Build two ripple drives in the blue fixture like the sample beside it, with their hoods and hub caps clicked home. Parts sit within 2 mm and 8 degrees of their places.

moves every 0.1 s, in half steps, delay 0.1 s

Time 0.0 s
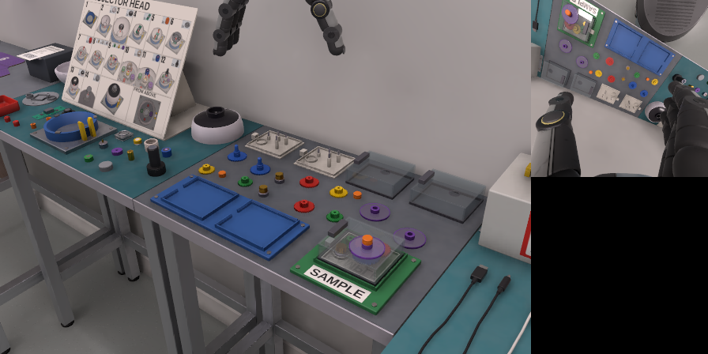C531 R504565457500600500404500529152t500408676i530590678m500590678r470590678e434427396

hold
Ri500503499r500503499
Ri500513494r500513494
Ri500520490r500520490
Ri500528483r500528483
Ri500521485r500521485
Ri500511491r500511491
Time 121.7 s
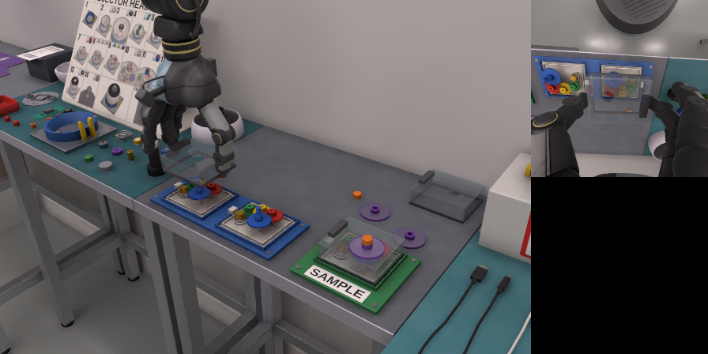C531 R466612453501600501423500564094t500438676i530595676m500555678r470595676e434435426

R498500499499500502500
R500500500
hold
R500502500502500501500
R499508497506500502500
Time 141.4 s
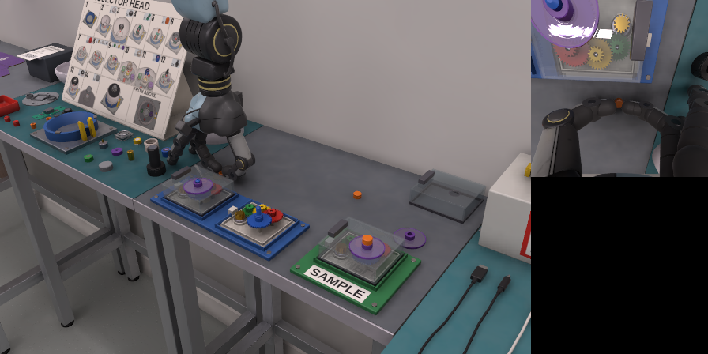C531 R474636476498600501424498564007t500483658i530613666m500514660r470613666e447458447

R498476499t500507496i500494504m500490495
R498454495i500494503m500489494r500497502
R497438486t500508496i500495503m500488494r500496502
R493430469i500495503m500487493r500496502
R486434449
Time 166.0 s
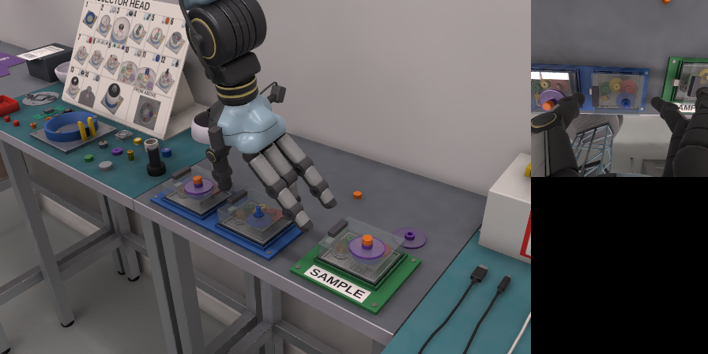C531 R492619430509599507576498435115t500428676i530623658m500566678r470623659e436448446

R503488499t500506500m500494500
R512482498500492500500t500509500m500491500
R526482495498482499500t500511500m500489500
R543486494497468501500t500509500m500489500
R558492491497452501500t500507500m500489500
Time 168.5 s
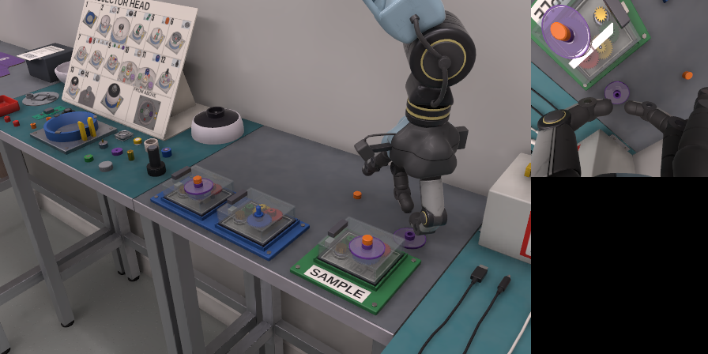C531 R553628419498600505484495599015t500478657i530624658m500516659r470623659e475475416

Rt500501501i500502498m500504502r500502498
Rm500503501r500503497
hold
R500502500
R500508500498500499500
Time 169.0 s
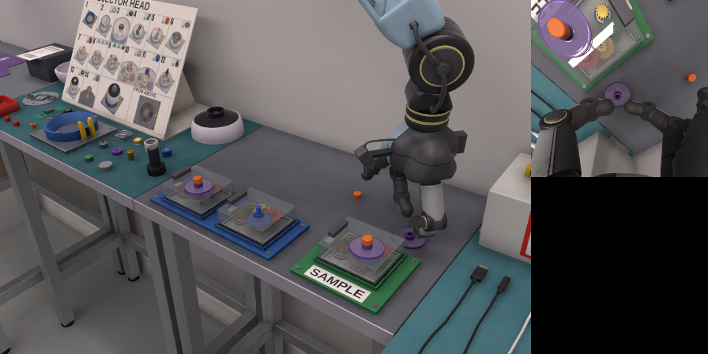C531 R554629419499600505483495598015t500479658i530624657m500518660r470622659e475475416

R501516498
R500526500
R501532498
R500528500
R500518500
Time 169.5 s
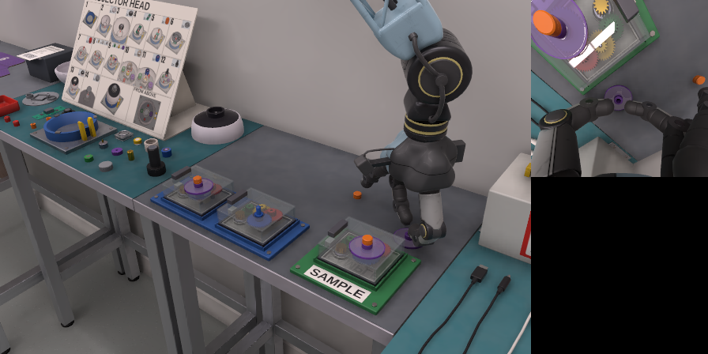C531 R554634419499600505483495598015t500479658i530624657m500518660r470622659e477479416

hold
hold
hold
Rt500502500m500498500r500503497
R500500500t500506500m500495500
hold
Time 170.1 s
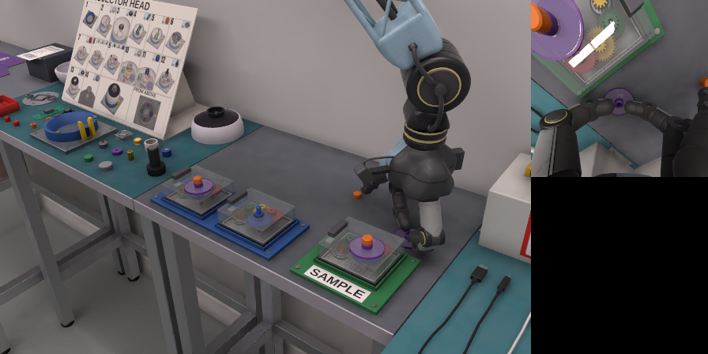C531 R554636419499600505483495598015t500480658i530624657m500518660r470622659e478480416

Rm500495500r500503497
Rt500500499i500500501m500498499
Rt500501498i500497503m500495497r500500499
Ri500494505r500498502
Rt500503498i500493506m500495497r500497502
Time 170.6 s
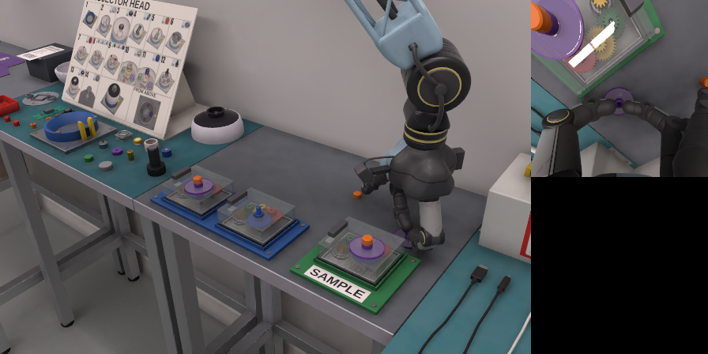C531 R554636419499600505483495598009t500482658i530623658m500514660r470619662e478480416

Ri500492506r500498501
Ri500492506
Ri500492506m500495498r500501499
Rt500504498i500492505m500494498r500502499
R500494500t500505498i500492505m500493497r500501499
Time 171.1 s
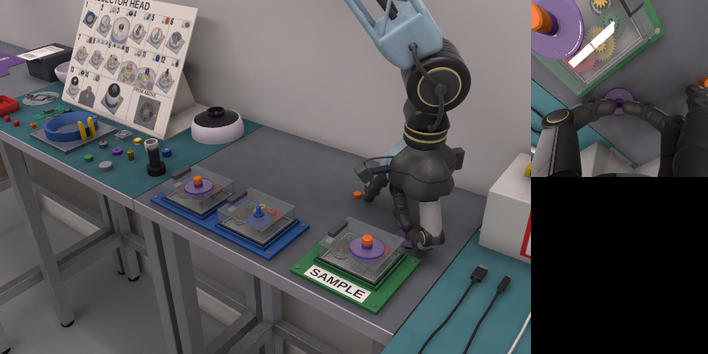C531 R554636419499600505483495598008t500482658i530613666m500514659r470611668e478480416

R500484500i500492505r500499500
R497464501i500492505r500498502e486476507
R491442501i500492504m500493497r500493504
R477426504r500492505
R455424504
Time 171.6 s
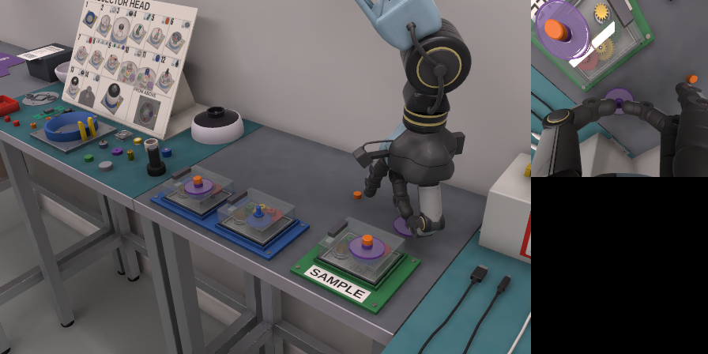C531 R553628419499600505483495598007t500483658i530599675m500514660r470607671e475475417

R429438506i500497501r500495503
R406458510
R389480509
R383492512e451444510
R381498513e452450511
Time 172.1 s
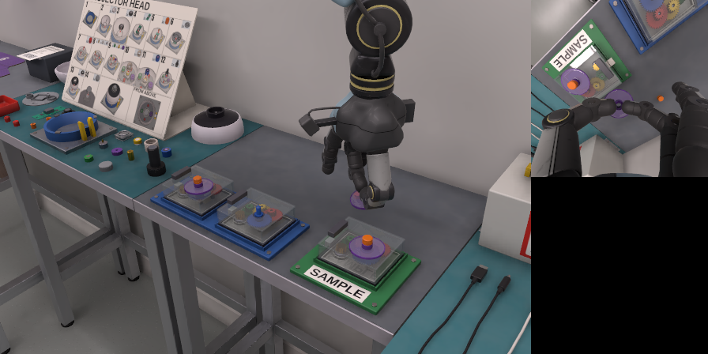C531 R534616421500600505483495598007t500483658i530595676m500514660r470601674e462457417

R381498513e454454507
R384500510e459458501
R389500509e461464500
R403502511e468470500
R422502507e476478501
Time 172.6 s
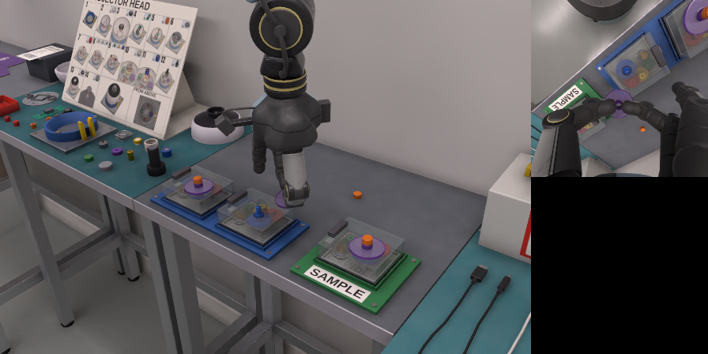C531 R502616424500600505483495598007t500483658i530595676m500514660r470601674e451445418

R448504505e488490502
R473510502
R490512503
hold
hold
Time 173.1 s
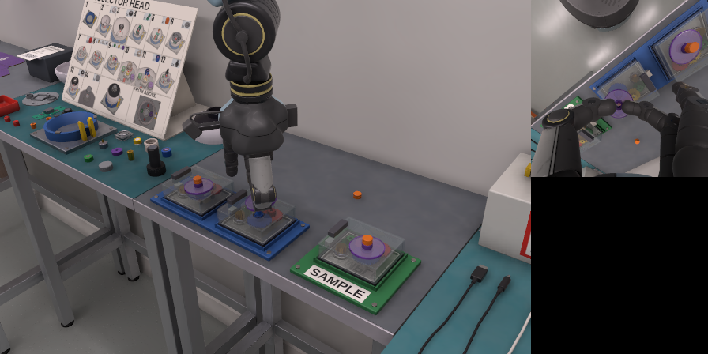C531 R493618425499600505483495598007t500483658i530595676m500514660r470601674e448442418

hold
R500502500497500507500
R500504500495500513500
R499504502493500519500
R497504501489500522500
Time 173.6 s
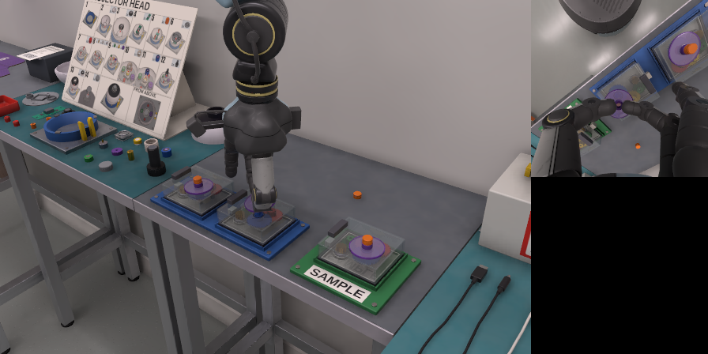C531 R493619425495600503483496598007t500483658i530595676m500514660r470601674e449444421

R499508502491500518500
R499510502493500512500
R498510499497500507500
R498510499
R499512502
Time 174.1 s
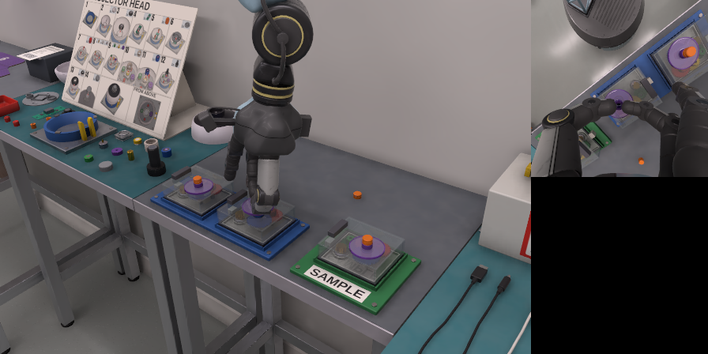C531 R492621425481598497483500599007t500483658i530595676m500514660r470601674e451450428

R500512500
R500510500
R500508500
R500504500
R500502500
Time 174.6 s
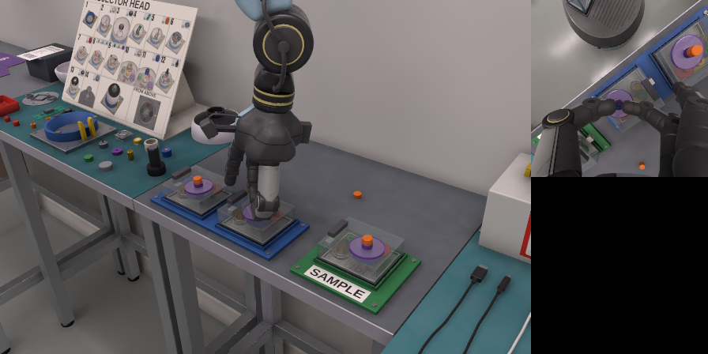C531 R492623425481598497483500599007t500483658i530595676m500514660r470601674e453452428

hold
hold
hold
R500500500t500503498m500496498
Rt500500499m500499500
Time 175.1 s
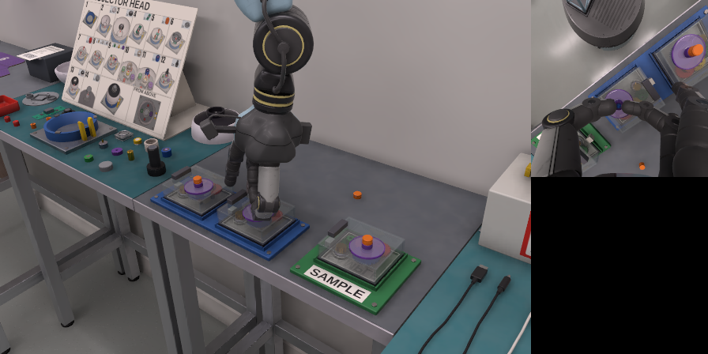C531 R492624425482598497483500599007t500483658i530595676m500514660r470601674e453452428

R500502500t500499500m500501500
hold
Rt500498500m500502500
R500498500t500497500i500513493m500504500r500511493
R500488500i500520489r500514491
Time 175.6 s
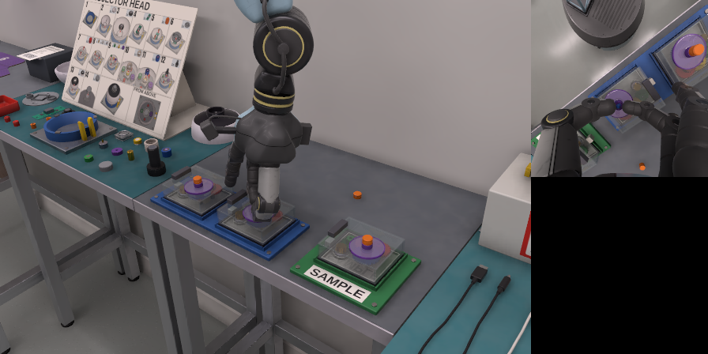C531 R492624425482598497483500599010t500482658i530595676m500515660r470601674e454452428

R500478500i500520488r500515490e483486506
R509476506i500516489r500513490e484488509
R520484514499500497500i500511492r500510492
R545492527500500496500i500507494r500507494
R567496537502500494500i500503497r500504496
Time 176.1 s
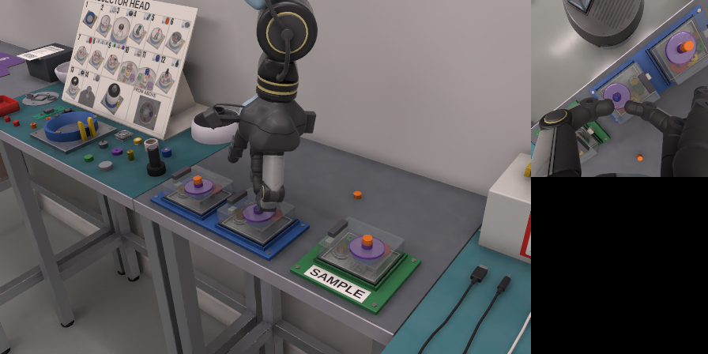C531 R495620427483598497483500599015t500480658i530623659m500518660r470621660e451450429

R588498550504500491500i500503498
R602500558503500488500i500505496r500502499
R608500565503500486500i500503497
R608500565504500484500
R603504560504500484500i500501499
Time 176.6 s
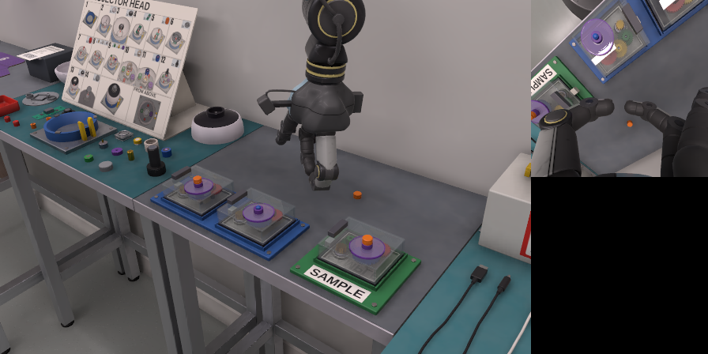C531 R519619441491600499483499599015t500480658i530624658m500518660r470625657e455457434

R593510554503500486500e520544525
R569528543504500489500e523548522
R545544527504500491500e525544514
R520546510i500502498
R506538502
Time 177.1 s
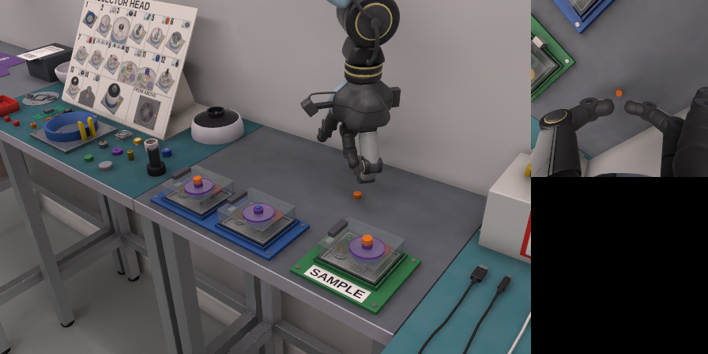C531 R537625451499600501483499599015t500480658i530624658m500518660r470625657e461469439

R500522500
hold
hold
hold
hold
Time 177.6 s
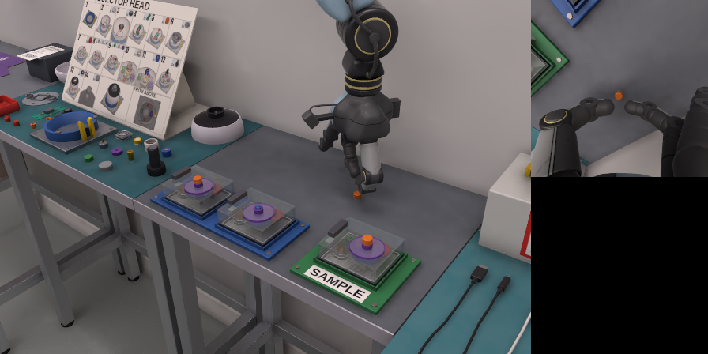C531 R538629452500600502483498599015t500480658i530623659m500518660r470625657e463472439

R500508500
R500516500
R500528500
R500532500
R498526499
R500516500
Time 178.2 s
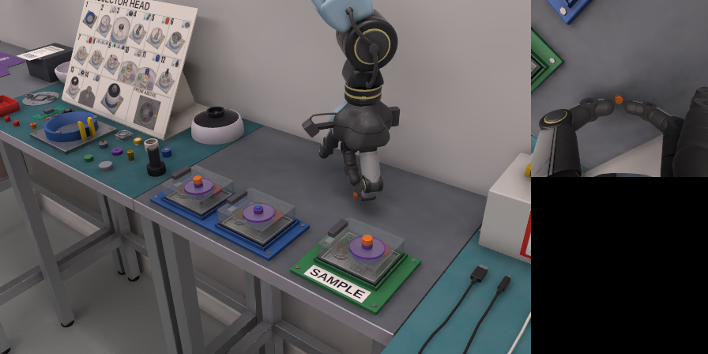C531 R538634452500600502483498599015t500480658i530623659m500518660r470625657e465475440

hold
hold
R498500499
R498500499
hold
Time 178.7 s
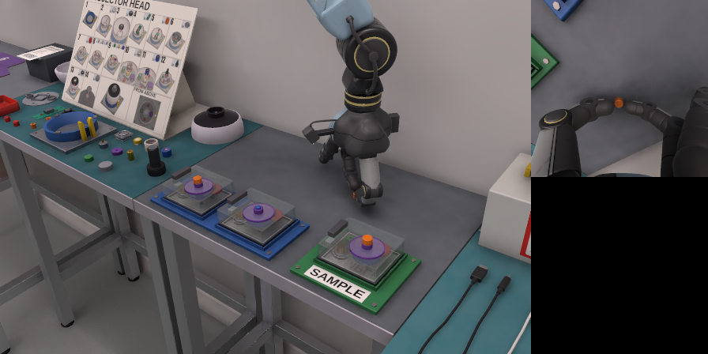C531 R538636451500600502483498599015t500480658i530623659m500518660r470625657e466477440

Rt500503500i500502498m500496500
Rt500505500m500495500
Rm500495500
Rt500504500m500495500
Rt500500499i500502498m500497498
Rt500502498i500499500m500494496r500496504
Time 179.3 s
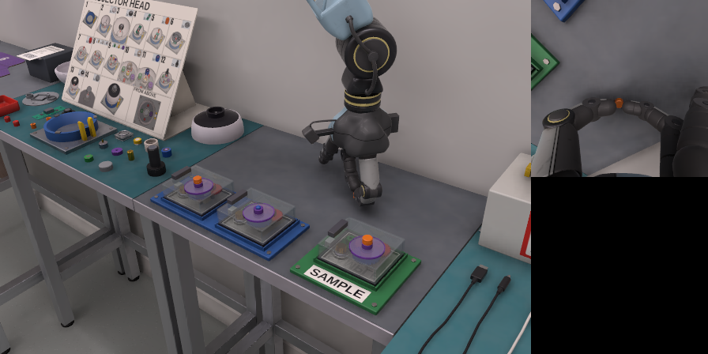C531 R538636451500600502483498599008t500483658i530622659m500514661r470625657e466477440

Ri500498501m500495497r500494505
Rt500504498i500499501m500495498r500494505
Ri500501500m500494497r500495504
Rt500505498i500501499m500493497r500494504
Ri500499501m500492496r500494505
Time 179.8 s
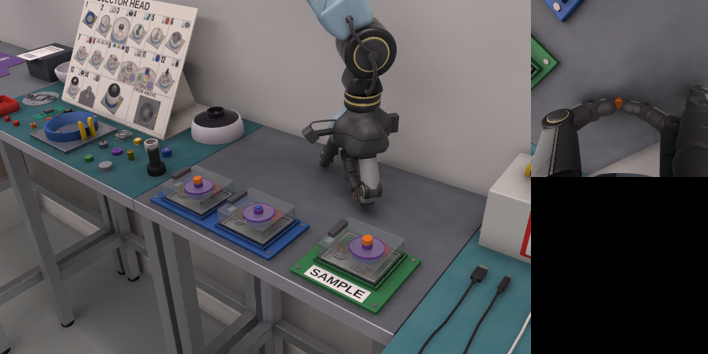C531 R538636451500600502483498599007t500482658i530617664m500513660r470619662e466477440

R500498500t500506497i500495503r500493505
R500488500m500491496
R498472499t500507496i500496503m500490495r500498501
R491446496i500493505m500489494r500497502
R478426489t500508496i500492505m500488494r500496502
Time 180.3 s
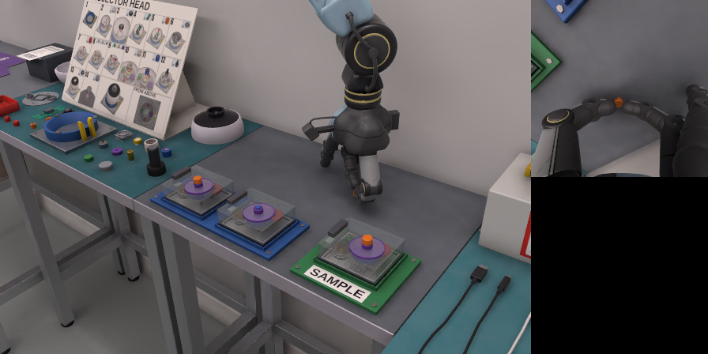C531 R538634451500600502483498599007t500483658i530613666m500513660r470610668e465475439

R455424473t500508495i500495503m500487493r500495503
R431438457t500509495i500496502r500495503e453422477
R407464446i500495502m500486492r500494503e455428473
R395484439e461436469
R389496434t500510494i500494503m500485492r500495503e467444463
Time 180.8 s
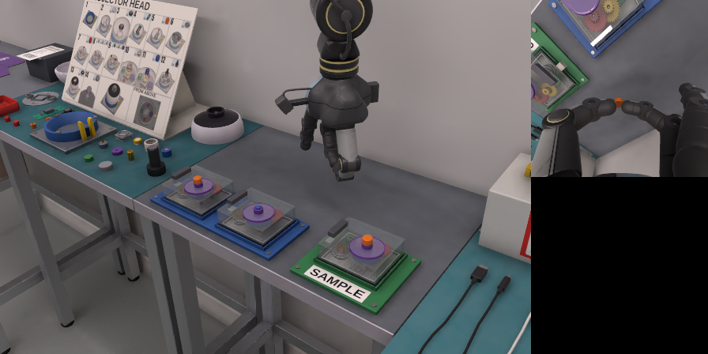C531 R527619445501600502483498599007t500483658i530605671m500513660r470604672e455457434

R390498435i500494503r500495502e472450461
R399500440e476458463
R413500448
R438500462i500498501r500498501
R460500476
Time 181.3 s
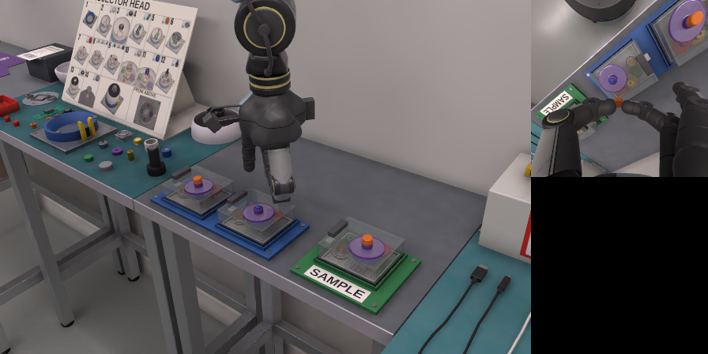C531 R498618429501600502483498599007t500483658i530596676m500513660r470596675e448444424

R480500490
hold
hold
hold
R500506500
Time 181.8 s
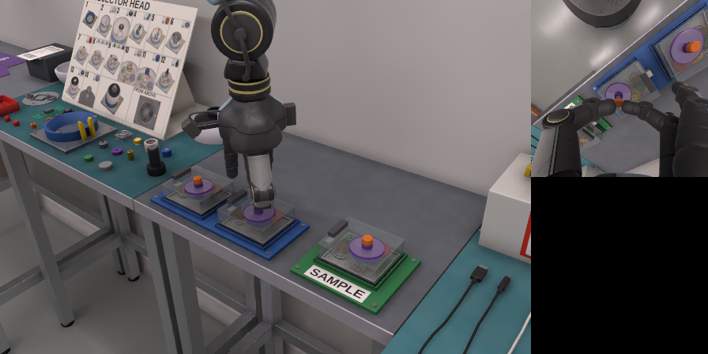C531 R493618425501600502483498599007t500483658i530595676m500513660r470595676e447443422

R500512500
R500514500
R499510502
R499508502
R500508500
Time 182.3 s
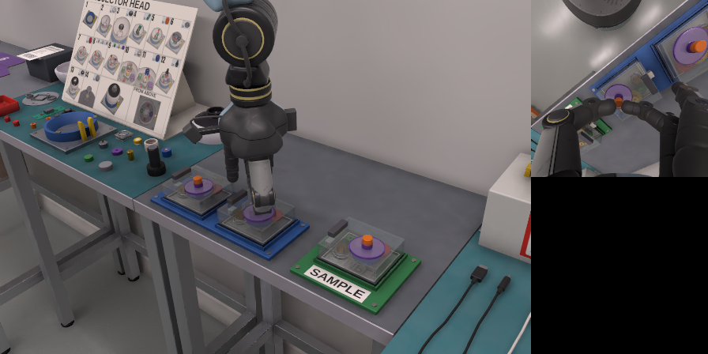C531 R493620425500600502483498599007t500483658i530595676m500513660r470595676e449444422

hold
hold
hold
R500502500498500499500t500513492i500501500m500482489r500501499
R500504500t500519488i500502499m500472481r500503499
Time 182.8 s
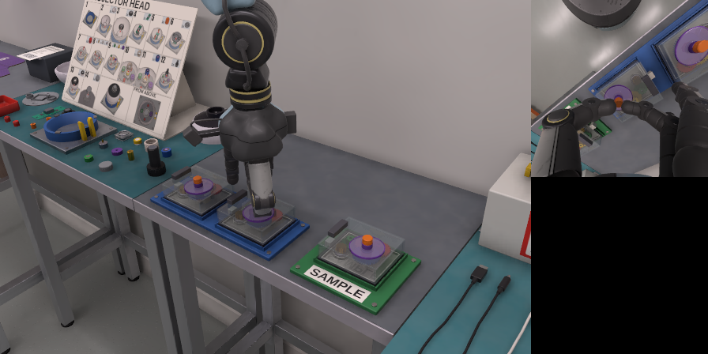C531 R493621426500600502483498599007t500483658i530595676m500513660r470595676e449445422

R499506502t500519487m500471480
R500508500t500520486m500470479r500501500
R500510500t500521486
R500512500m500469478
R500514500
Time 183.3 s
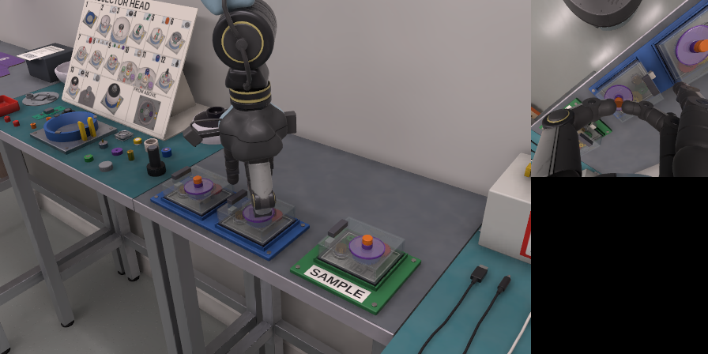C531 R493622426501600501483499599007t500483658i530597675m500513660r470597675e449445423

R500516500t500522485i500499501m500468477r500498500
R499518502t500521486i500498501m500467476r500498501
R497520501
hold
hold
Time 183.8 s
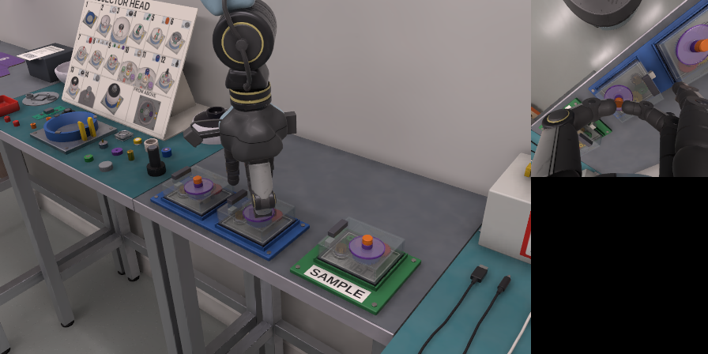C531 R493622426501600501483499599007t500483658i530595676m500514660r470596676e449445423

hold
R500512500t500511494m500481490
R500506500t500500501m500499500
R500502500t500499500m500500501
R498498499m500501500
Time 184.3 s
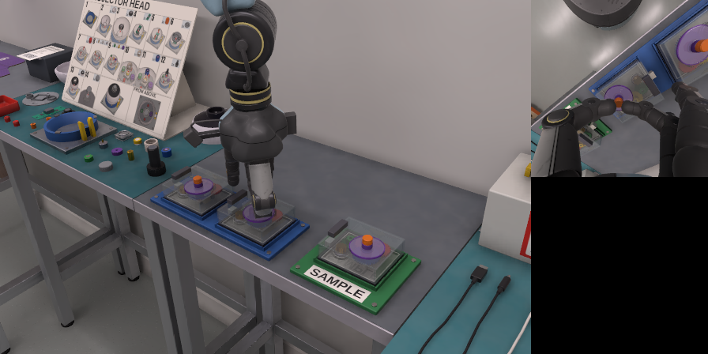C531 R493622425501600501483499599007t500483658i530595676m500513660r470595676e449445423

R498496499t500498500m500502500
hold
Rt500497500i500515492m500504500r500514492
Rt500498500i500517491m500504500r500517491
Ri500519488r500517490
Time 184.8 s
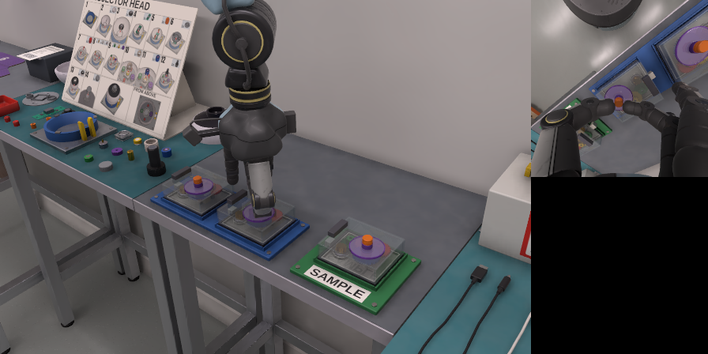C531 R493621425501600501483499599012t500481658i530598675m500515660r470598675e449445423

Ri500516489r500516489
Ri500513490r500511491
Rr500509492
Ri500503497r500505496
Ri500503497r500503497
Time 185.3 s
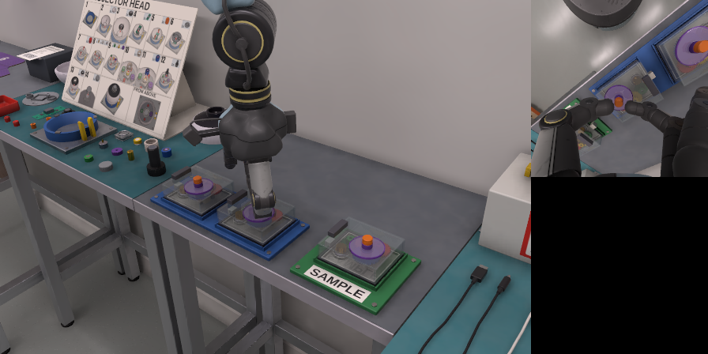C531 R493621425501600501483499599016t500479658i530622659m500518660r470619662e449445423

Ri500504496r500505496
hold
R500498500t500498500m500502500
R500486500t500495500i500505496m500505500
R500470500t500492500m500508500
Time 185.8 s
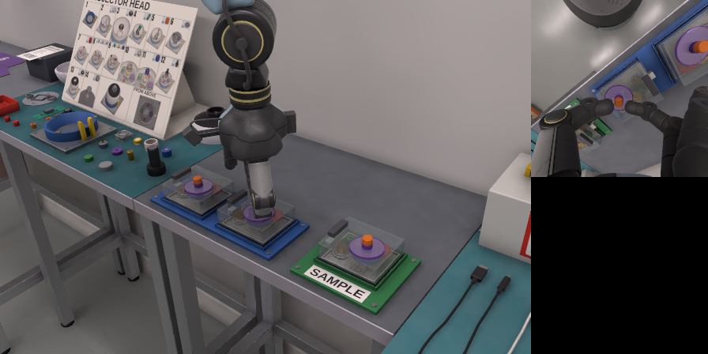C531 R493621425501600501483499599017t500479658i530622660m500519660r470624657e449445423

R500442500t500490500i500503497m500510500
R498420499t500488500m500511500
R497404497t500488505m500512505e425442494
R493402495t500487510m500512510e422444490
R491422490t500488514m500509513e437454486
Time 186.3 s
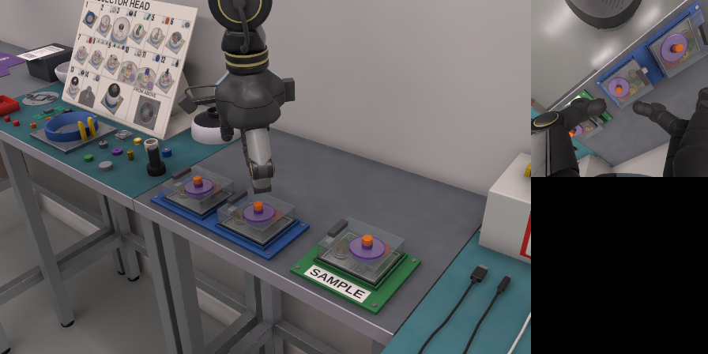C531 R493606425501600501483499599044t500466659i530625656m500533661r470625657e437435421

R488448487t500491512m500508511e458470486
R486476481i500499501e477482487
R484492481t500498503e489490489
R488500487e496496494
R496502494
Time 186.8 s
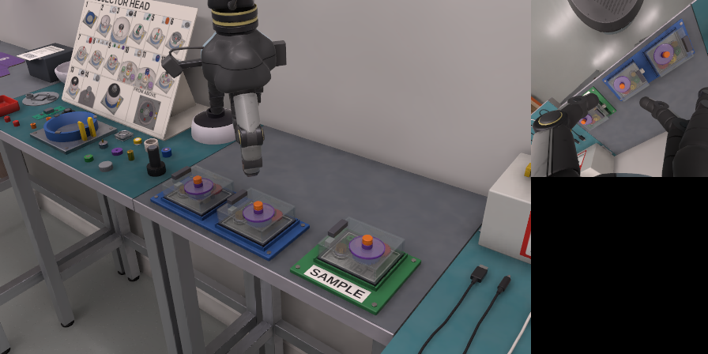C531 R489594422501600501483499599070t500452675i530625657m500546676r470625657e427427417

hold
hold
hold
hold
hold
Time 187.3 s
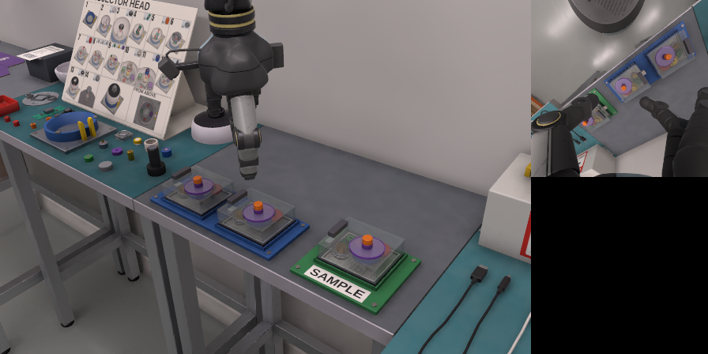C531 R489594421501600501483499599070t500452674i530624657m500546676r470625657e427427417

hold
hold
hold
hold
hold
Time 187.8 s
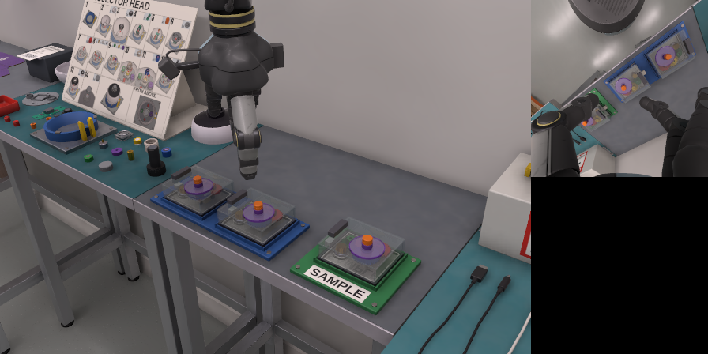C531 R489594421501600501483499599070t500452674i530624657m500546676r470625657e427427417

done
